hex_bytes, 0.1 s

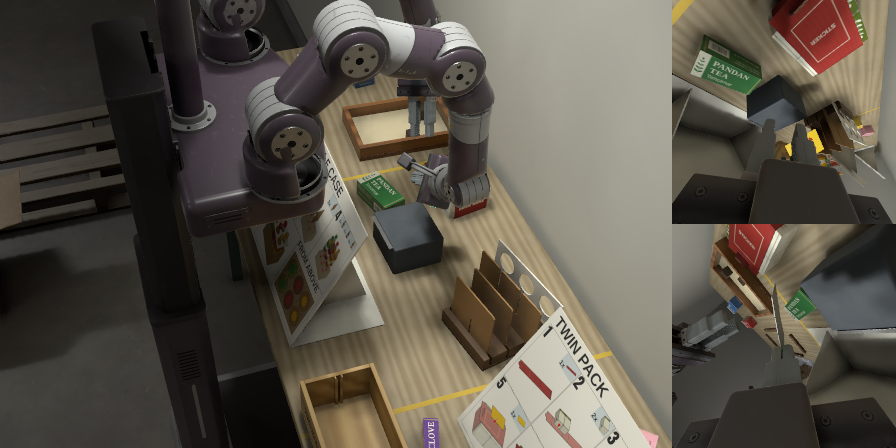R 163 1119 1235, -27 60 75, -27 70 -66, 0. L 179 1125 1392, 1 82 -57, 88 -28 -38, 22. Base. Camera 1316, 0 71 70, 100 0 0

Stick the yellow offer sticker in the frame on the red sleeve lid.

8117AB80C82183492BFFF7E281E8067A178F692C45800800800
